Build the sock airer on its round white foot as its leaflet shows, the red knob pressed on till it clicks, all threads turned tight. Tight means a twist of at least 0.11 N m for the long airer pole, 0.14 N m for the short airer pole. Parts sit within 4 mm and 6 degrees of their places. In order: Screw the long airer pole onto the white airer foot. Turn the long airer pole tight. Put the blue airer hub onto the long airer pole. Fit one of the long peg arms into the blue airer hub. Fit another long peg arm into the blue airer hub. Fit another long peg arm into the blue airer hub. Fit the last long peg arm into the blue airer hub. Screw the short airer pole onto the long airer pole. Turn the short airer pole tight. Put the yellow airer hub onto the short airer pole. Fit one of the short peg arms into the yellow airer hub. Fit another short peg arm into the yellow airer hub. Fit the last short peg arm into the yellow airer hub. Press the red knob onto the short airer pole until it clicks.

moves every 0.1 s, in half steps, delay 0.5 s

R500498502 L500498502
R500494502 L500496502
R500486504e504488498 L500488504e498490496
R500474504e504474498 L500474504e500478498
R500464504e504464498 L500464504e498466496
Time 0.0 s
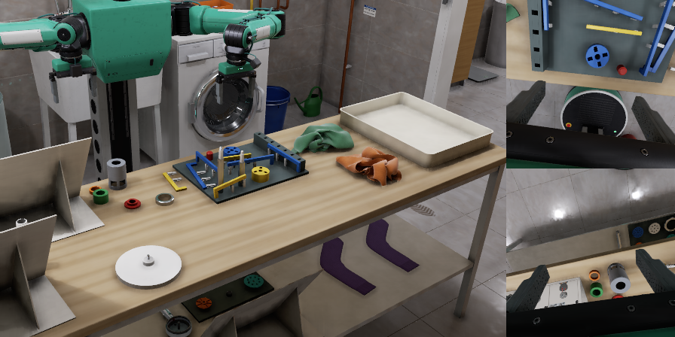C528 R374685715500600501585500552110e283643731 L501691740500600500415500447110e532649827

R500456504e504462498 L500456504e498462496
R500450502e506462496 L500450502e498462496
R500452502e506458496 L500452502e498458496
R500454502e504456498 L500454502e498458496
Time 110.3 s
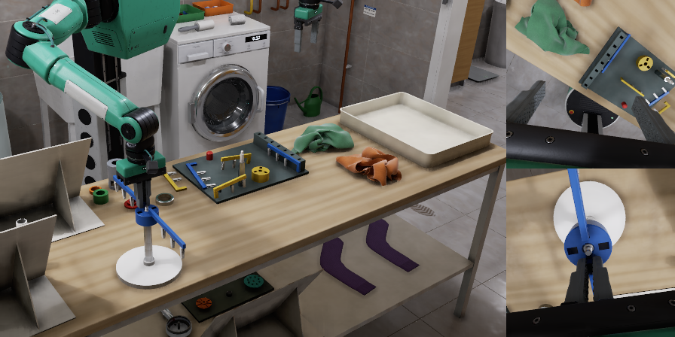C528 R444701586500600500419500442007e370614635 L556645746500600500449500414110e543602837

R500490504
R498478504
R504466508500498498500
R521454517502496498500
R541454534502490498500
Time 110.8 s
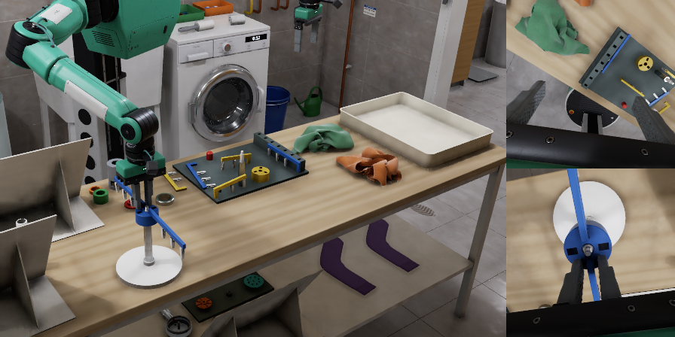C528 R444701586500600500419500442019e370614635 L556645746500600500449500414110e543602837

R568470559502482496500
R583486575504478494500
R585498583504474492500e550496498
R581506585504472492507
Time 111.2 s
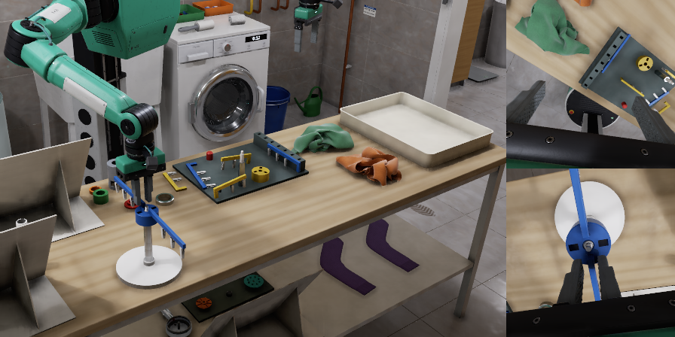C528 R446695587501600501419501441019e369613635 L556645746500600500449500414110e543602837

R578508587504472490500
R574512591504470490500
R574514593504468490500
R570516595504466488500e552510504
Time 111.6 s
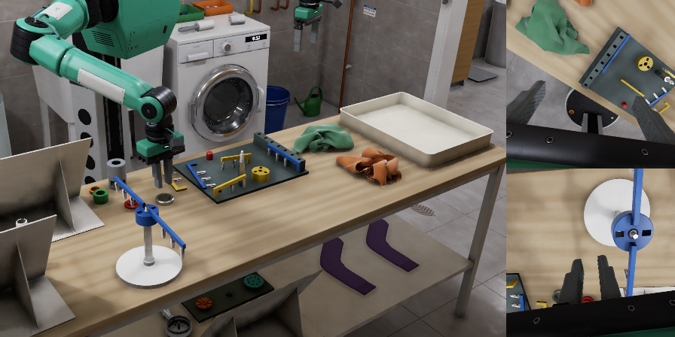C528 R461691599504600503428505430019e377611634 L556645746500600500449500414110e543602837

R568518597503464486500e554506506
R564518598501466486500e552512506
R560518600501466486500e550518508
R558520602501464484500
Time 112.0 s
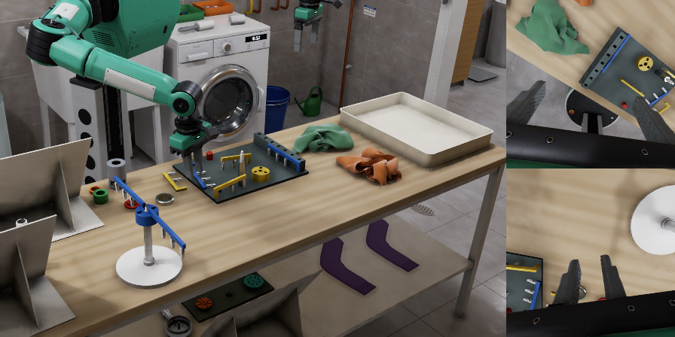C528 R478694618510599507447511416026e386613634 L556645746500600500449500414110e543602837

R556522604499464484500
R552522602499464484500
R548524604499466484500
R546524606497466482500e555518518
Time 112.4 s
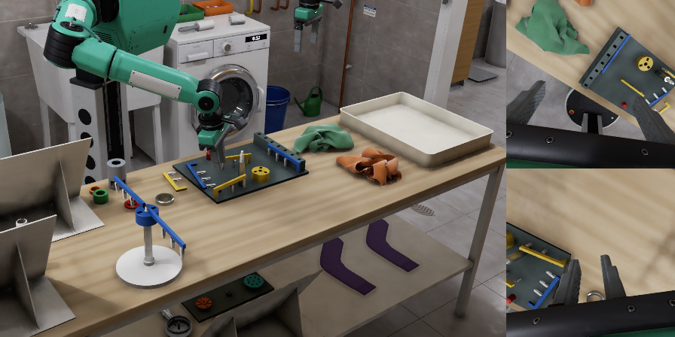C528 R494699640517598513472517405026e397615636 L556645746500600500449500414110e543602837

R544524606497466482500
R542526606497468484500
R538528609495470484500
R534528607495472482500
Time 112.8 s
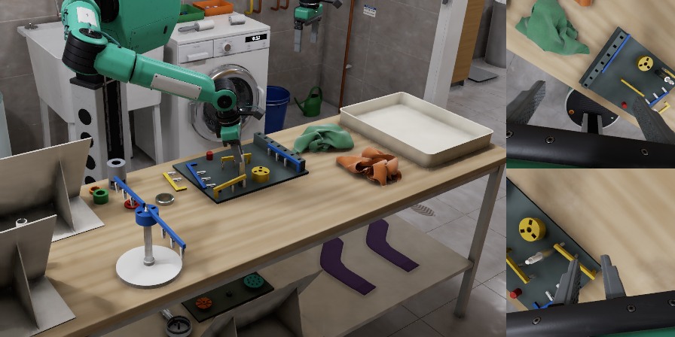C528 R508705665525595519505518402026e408620638 L556645746500600500449500414110e543602837

R530530607497474484500
R530532607497474484500e564526539
R528536607495476484500e564526543
R524538599495480486500
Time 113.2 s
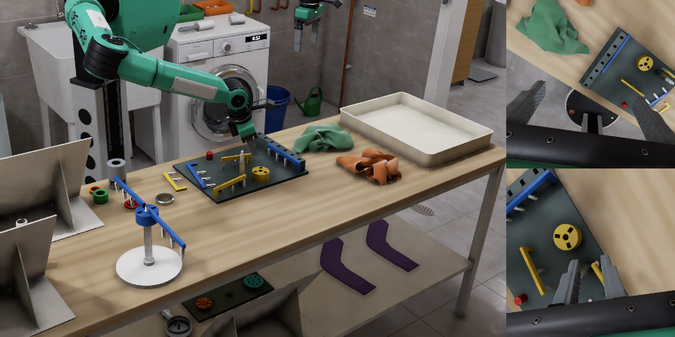C528 R518711689532592523532513406026e421625643 L556645746500600500449500414110e543602837

R517538581498486490500
R514532559498490492500
R512526538498492494500
R507518520
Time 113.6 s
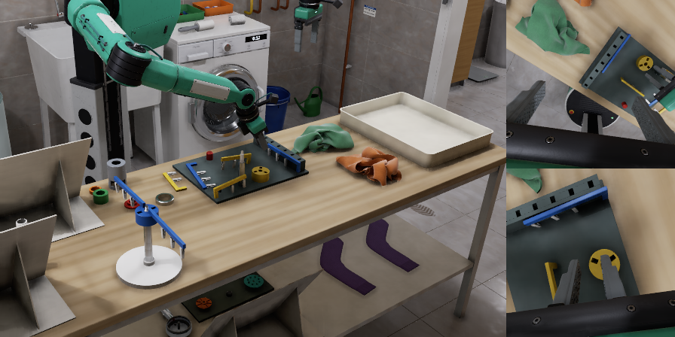C528 R525719713537589528551505414026e434631651 L556645746500600500449500414110e543602837

R500508508
hold
hold
hold
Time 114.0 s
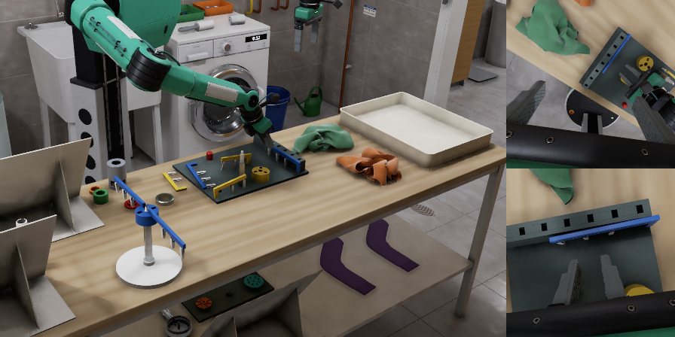C528 R530727726540587529559500419026e442638659 L556645746500600500449500414110e543602837

hold
R498498498
hold
R496498498
hold
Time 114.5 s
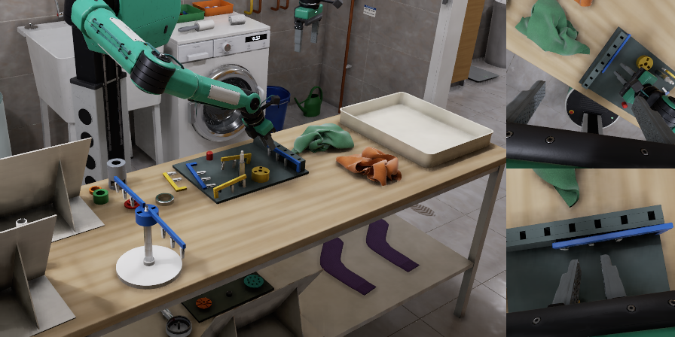C528 R530728727540587530559500419026e442639659 L556645746500600500449500414110e543602837

hold
hold
R502512506
R508528512
R515540517
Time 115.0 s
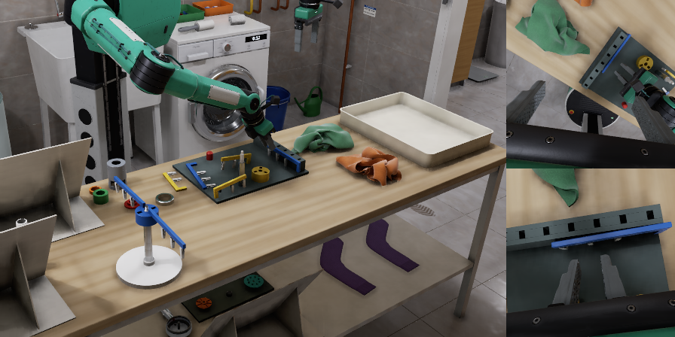C528 R530728727540587530559500419026e442639659 L556645746500600500449500414110e543602837

R519546517
R517538515e521526531
R512528512e517518525
R506518508e511514518
R500510504
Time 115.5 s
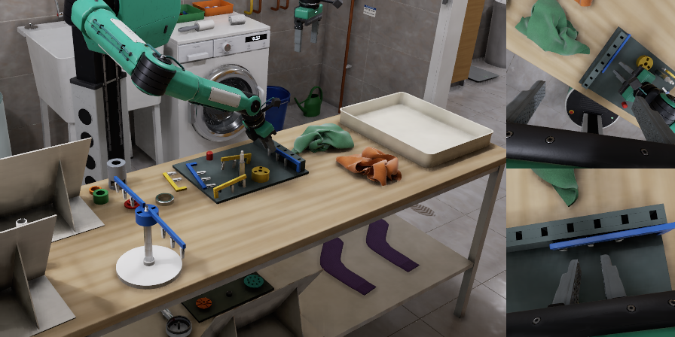C528 R532734729540587530559500419026e444643663 L556645746500600500449500414110e543602837

hold
R498498500
R498498500500500500474
hold
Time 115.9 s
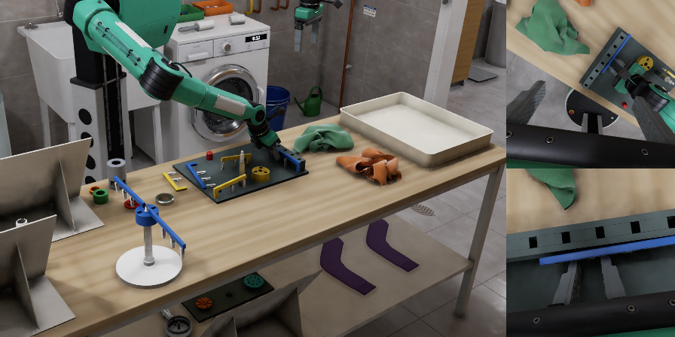C528 R535741731540587530559500419026e448647668 L556645746500600500449500414110e543602837

hold
hold
hold
R498492500
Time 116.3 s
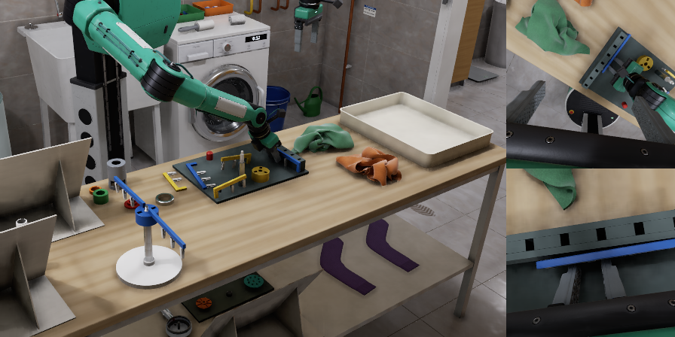C528 R536742732540587530559500419024e448647668 L556645746500600500449500414110e543602837

R498484500
R498470500
R496458502
R496450502
R496448502
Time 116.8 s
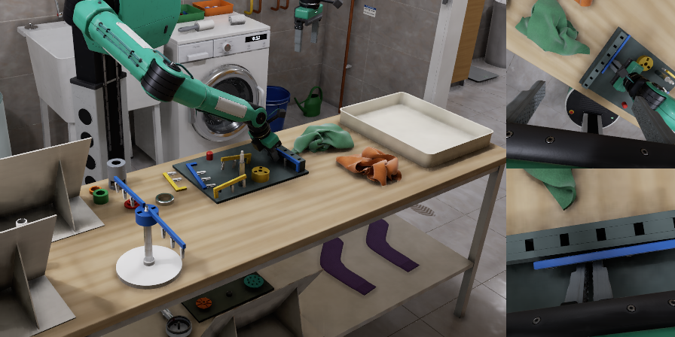C528 R536741732540587530559500419007e448647668 L556645746499600500449500414110e543602837

R496456500
R498468500
R498484502
hold
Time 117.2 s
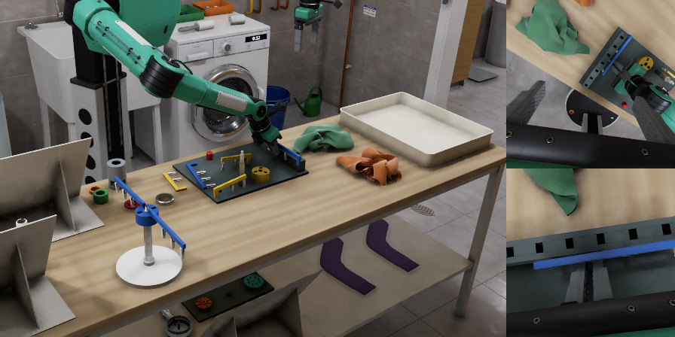C528 R536733732540587529559500419007e447642665 L556645746499600500449500414110e543602837

R498496500
hold
R494498500500500498500
R478504497e492498492
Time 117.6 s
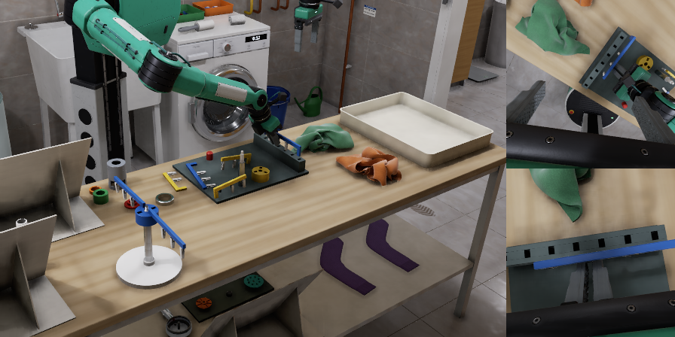C528 R536726732540587530559500419007e447639664 L556645746499600500449500414110e543602837

R462512492
R453532488
R454552490
R470550493502500500500
R486536499
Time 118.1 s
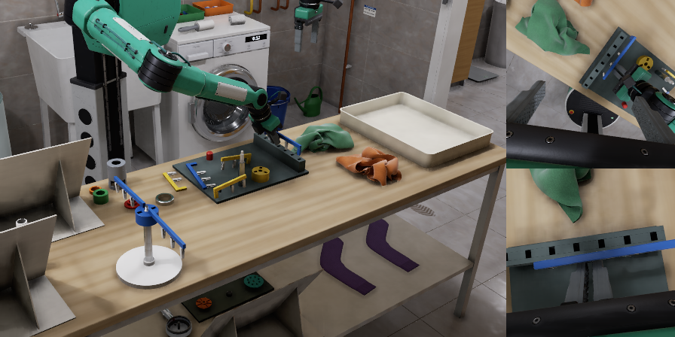C528 R535726732540587530559500419007e446638663 L556645746499600500449500414110e543602837

R494520500
hold
hold
hold
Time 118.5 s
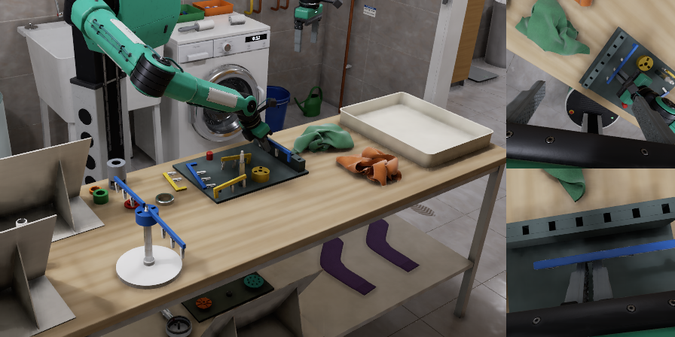C528 R525736729540586530559500420007e440644660 L556645746500600500449500414110e543602837

R498500500
R498504500
R498506502
R498506502
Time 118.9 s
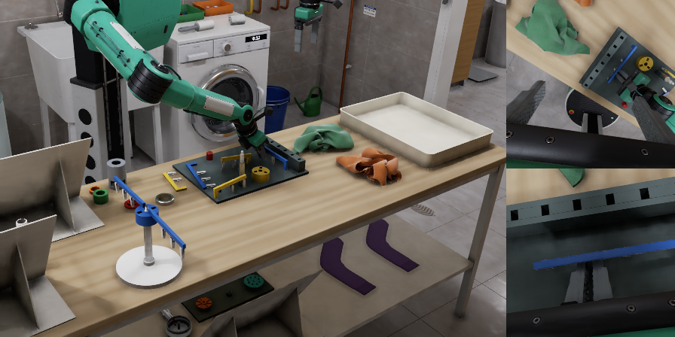C528 R525739729540586530559500420007e440646660 L556645746500600500449500414110e543602837

R498506500
R498506500
R498506500
R496508500
R498498500
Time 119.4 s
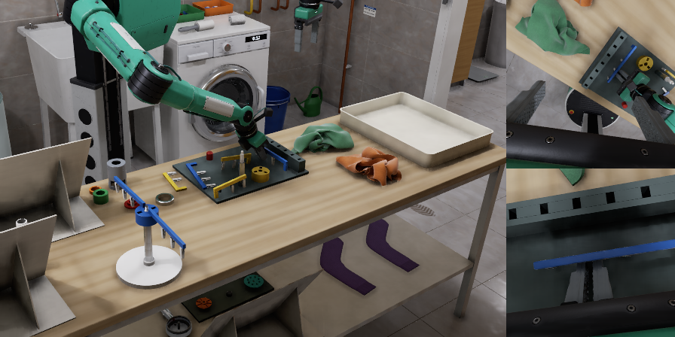C528 R525740729540586530559501420007e440647661 L556645746500600500449500414110e543602837

hold
R498498502
hold
hold
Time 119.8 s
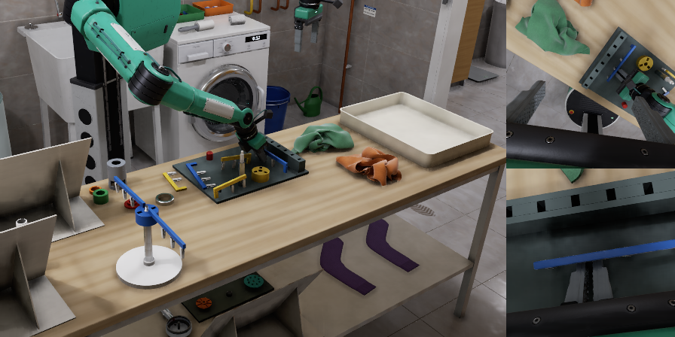C528 R525742729541586530559500420007e440648661 L556645746500600500449500414110e543602837

hold
R498498500500500500513
hold
R496498500
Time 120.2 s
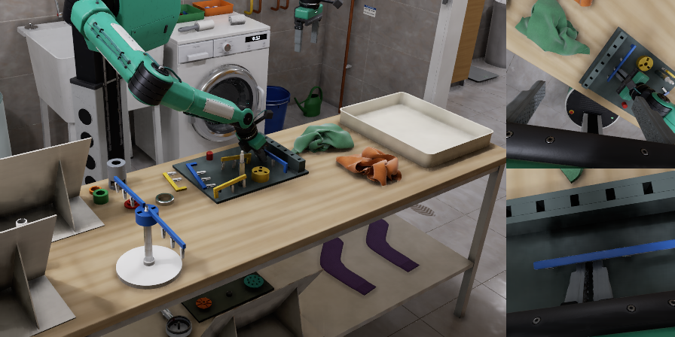C528 R525742729540586530559500420007e440647661 L556645746499600500449500414110e543602837

hold
hold
R494490498
R490480494
R483462487500506502500
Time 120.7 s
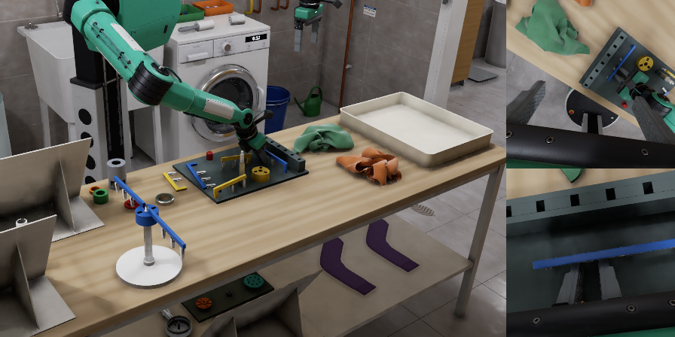C528 R525742729540586530559501420020e440647661 L556645746500600500449500414110e543602837

R477444481502516510500
R485432473507534520500
R503430468509554532500e508458492
R519436469510566538500e526458507
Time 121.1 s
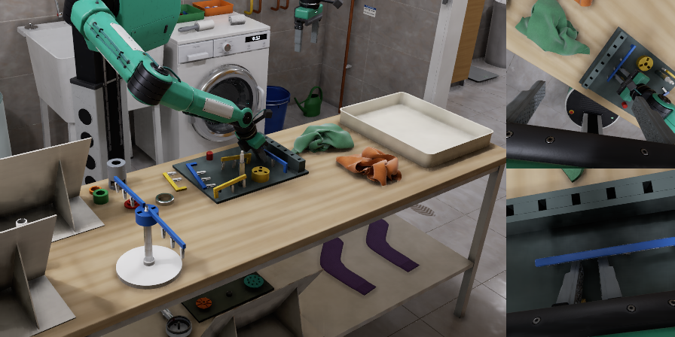C528 R524740729540586530559501420020e439646660 L556645746499600500449500414110e543602837

R529446471508572538508e535470519
R535454473505574536500e541474526
R537458472501574532500e547474534
R541462470497574530500e552478542
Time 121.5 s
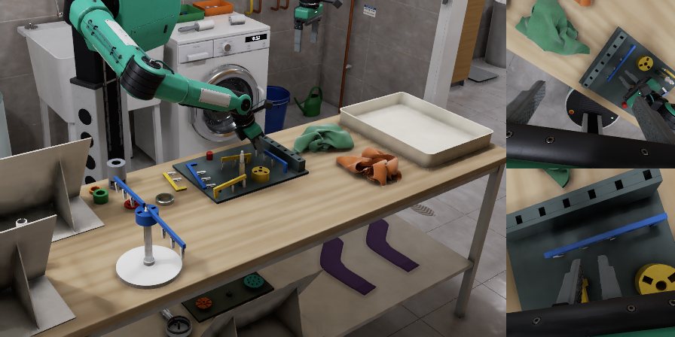C528 R523724722533592523529514405020e437638655 L556645746500600500449500414110e543602837

R547466470495574528500e554480550
R547480472493568522500
R545496476493558518500
R531512483492544512500
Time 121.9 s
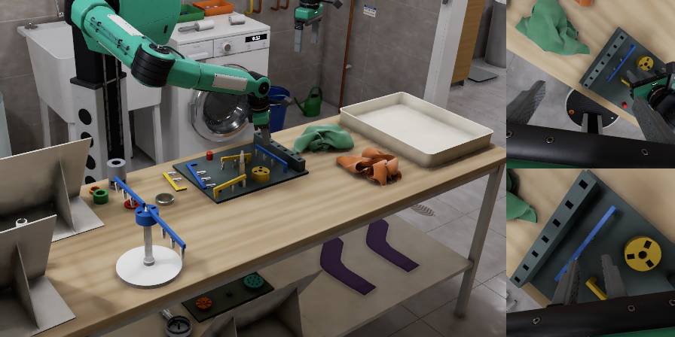C528 R530716716519597513476518404028e445632660 L556645746499600500449500414110e543602837

R514524489494530508500
R502522494496518504500
hold
R498500500
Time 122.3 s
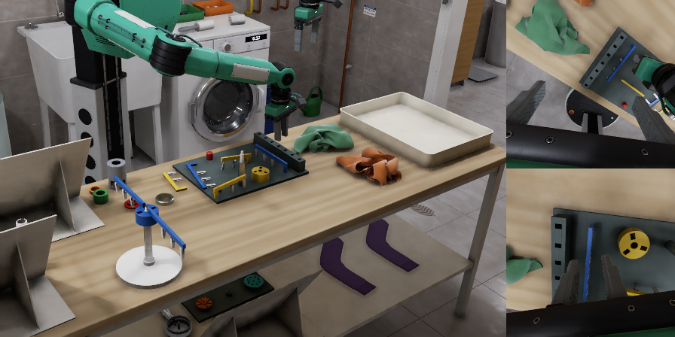C528 R541712709503600503427504432028e456629671 L556645746500600500449500414110e543602837

hold
hold
R498506500
R498520500
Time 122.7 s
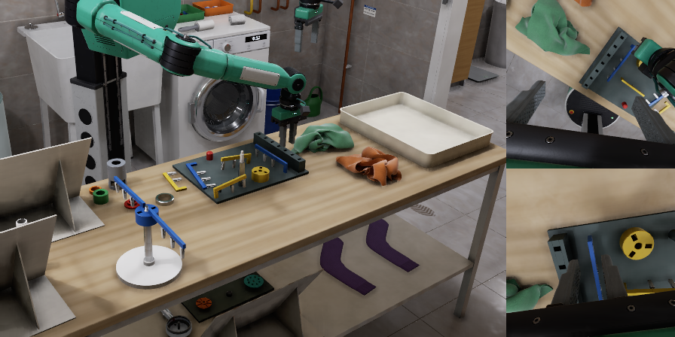C528 R543716708500600500419500441028e459631676 L556645746500600500449500414110e543602837

R498536500
R498546502500500502500
R496550502
R496548500
R496542498
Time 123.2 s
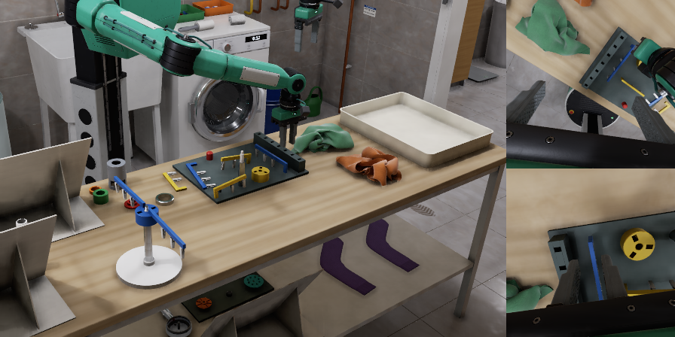C528 R543717708500600500420500441028e460633677 L556645746500600500449500414110e543602837

R498532500
R498522502
R498512500
hold
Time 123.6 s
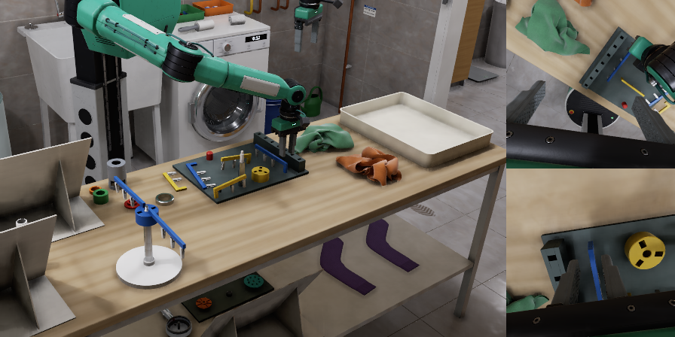C528 R543729708499600500419499441028e461639680 L556645746499600500449500414110e543602837

hold
R496498500500502498472
hold
R496498500500500500500
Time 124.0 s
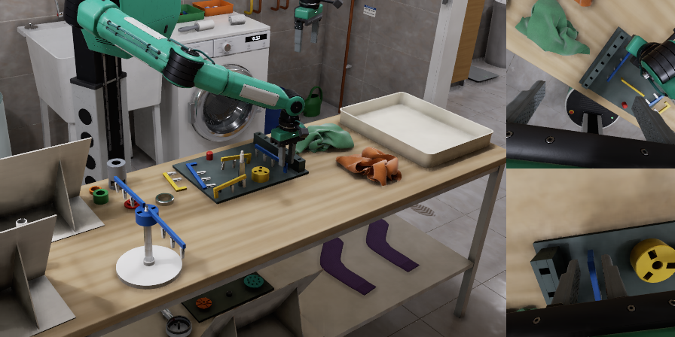C528 R543735708499600500420499441028e461643683 L556645746500600500449500414110e543602837

R498498500
R498496500
R496490500
R496482500
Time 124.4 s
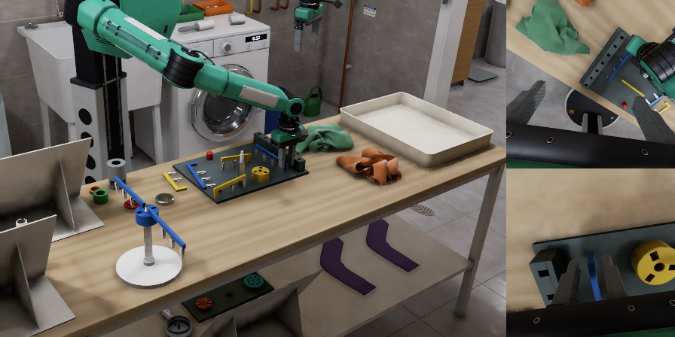C528 R543735708500600500419500441013e461643682 L556645746499600500449500414110e543602837

R498470500
R498456500
R496448500
R496448500
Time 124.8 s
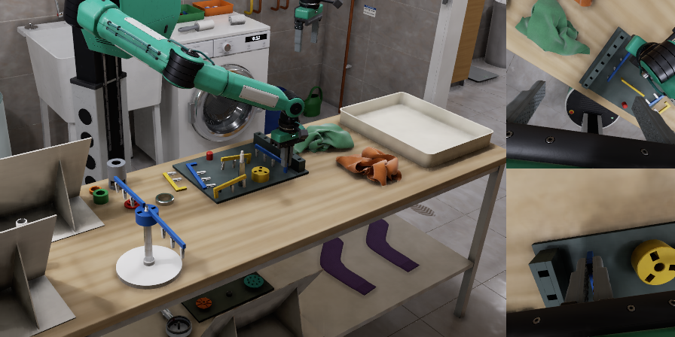C528 R543735708499600500419499441007e461642682 L556645746499600500449500414110e543602837

R496458500
R498470500
R498484500
hold
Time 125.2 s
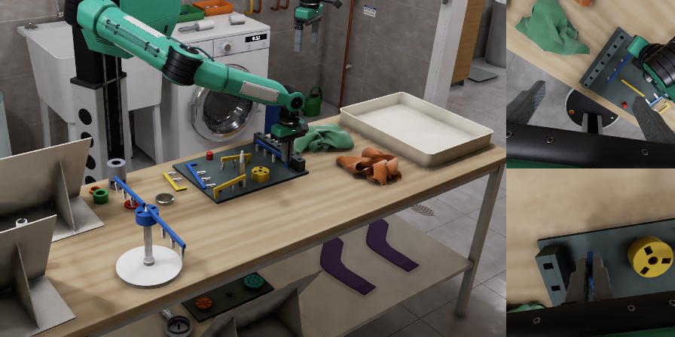C528 R543728708500600500419500441007e460638679 L556645746499600500449500414110e543602837

hold
hold
R492480492500504500500
R483460481500508500500
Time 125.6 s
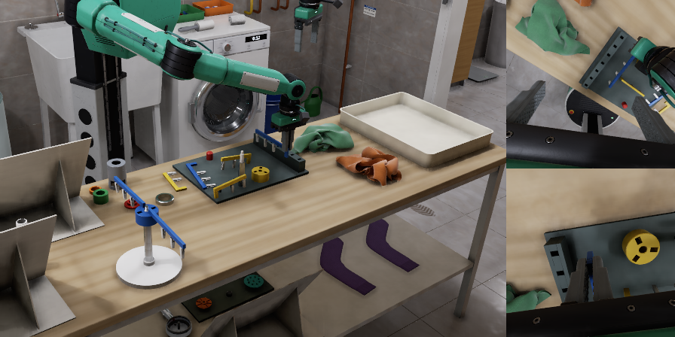C528 R543720708500600500419500441007e460634677 L556645746499600500449500414110e543602837

R468450459500512500500
R452450440500518500500
R441452422500524500500
R432454413500526500500
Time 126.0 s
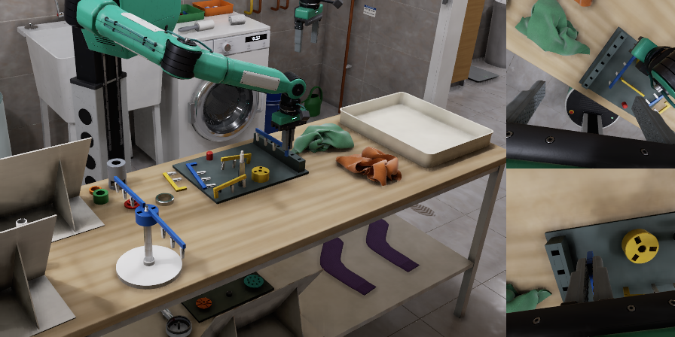C528 R542717707499600500418499443007e459633676 L556645746499600500449500414110e543602837

R430458409502530500500e427470433
R428464407502534502500
R428466407500536502500
R430468407500536500500
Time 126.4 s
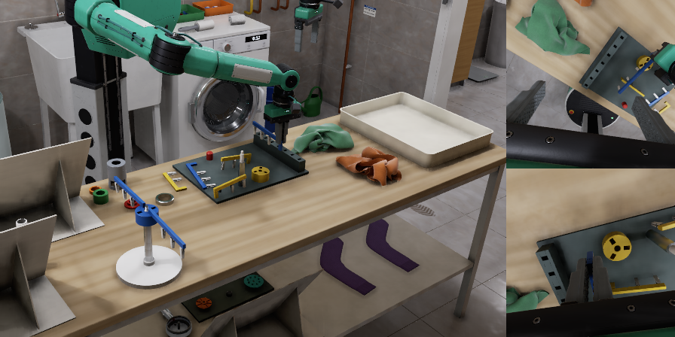C528 R533708695500600499411500454007e449626663 L556645746499600500449500414110e543602837

R430468405500538500500
R428470405500540502500
R428474407500540502500e425482469
R428474407500540500500
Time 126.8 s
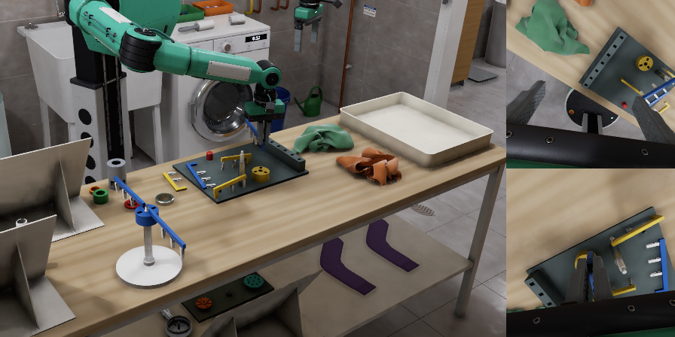C528 R518700675500600500403500477007e431619648 L556645746500600500449500414110e543602837

R428474407500540500500
R430474407500540500500
R430478407498540500500
R428480407498538500500
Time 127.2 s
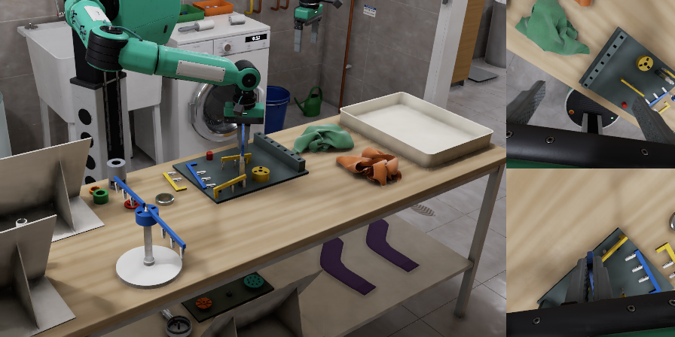C528 R500693650500600500401500512007e412616639 L556645746500600500449500414110e543602837

R428480407500538500500e444490494
R428482407500536500500
R430484407500534500500
R428486405500534502500
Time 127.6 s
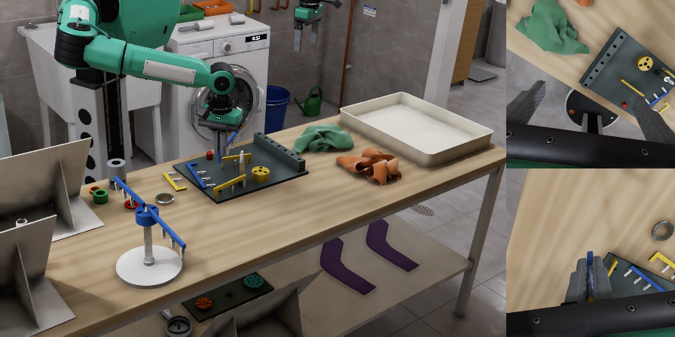C528 R486688632500600500408500538007e395614635 L556645746500600500449500414110e543602837

R428492407498532502500
R432498411498526500500
R441504422498522500500
R451512438500516500500e498504500
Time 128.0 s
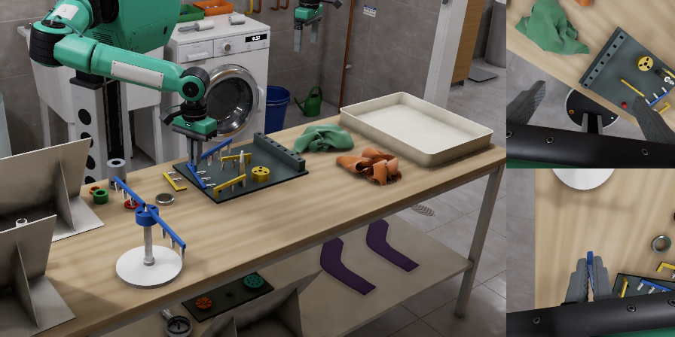C528 R470685610500600500422500562007e381613634 L556645746500600500449500414110e543603837

R468520461500510500500e506504500
R483524481498508500500
R494516496
hold
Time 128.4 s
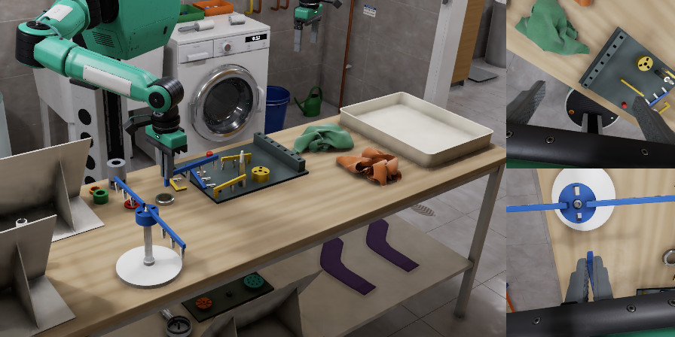C528 R455685590499600500437500578007e374614634 L556645746500600500449500414110e543603837

hold
hold
hold
hold
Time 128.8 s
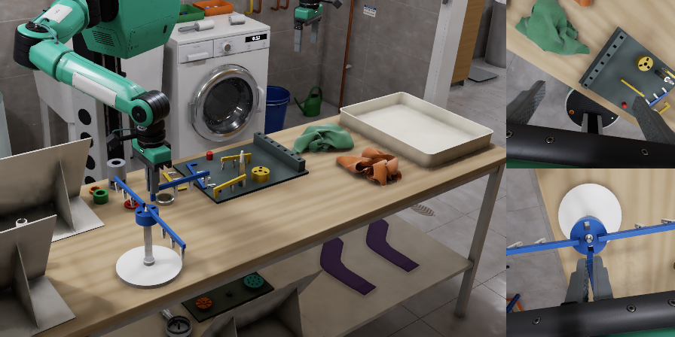C528 R451690584499600500442500581007e374615634 L556645746500600500449500414110e543602837

R500496504
R500496506
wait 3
R500498502
R500502502
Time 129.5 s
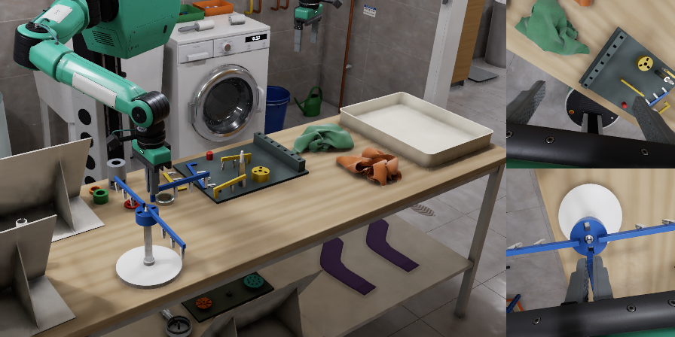C528 R451690584499600500442500581007e374615634 L556645746500600500449500414110e543602837

R500506504500502498500
R500508504
R498506502
R498506502
R500508504500502500500
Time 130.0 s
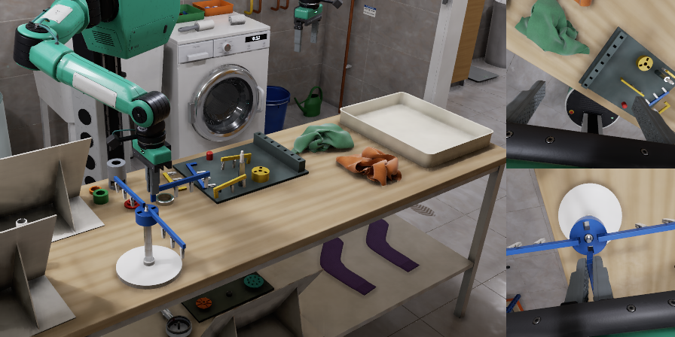C528 R451691584499600500442500581007e374615634 L556645746500600500449500414110e543602837

R500508504
R500506504
R498506504
R498506502
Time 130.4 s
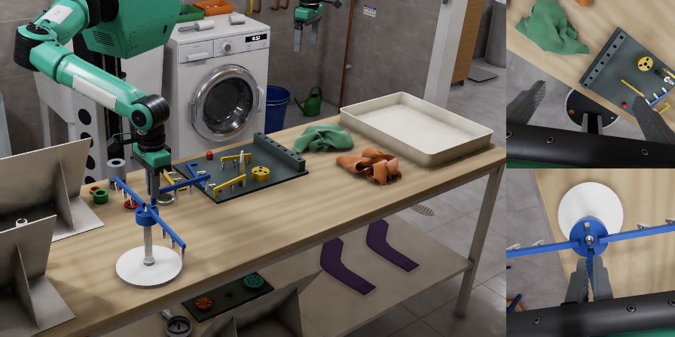C528 R451693584500600500443500582007e374616634 L556645746500600500449500414110e543602837

R498506502
R500506504
R500508504
R500508504
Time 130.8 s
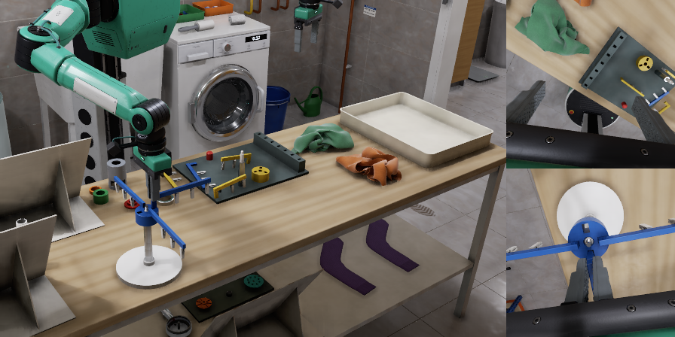C528 R451695584500600500443500582007e375617634 L556645746500600500449500414110e543602837

R500506502
R498506502
R498506504
R500506504
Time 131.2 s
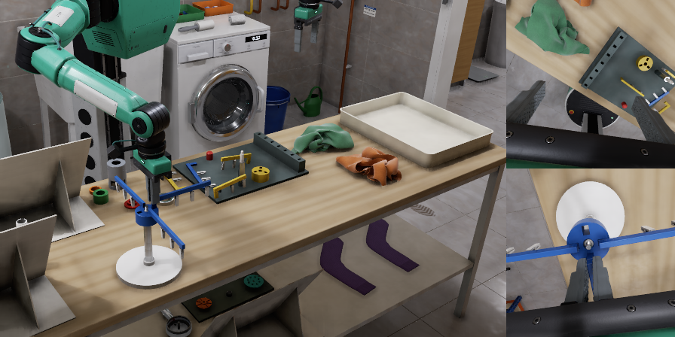C528 R451698584500600500443500582007e375618634 L556645746500600500449500414110e543602837

R500506504
R498506504
R498508504
R498506502
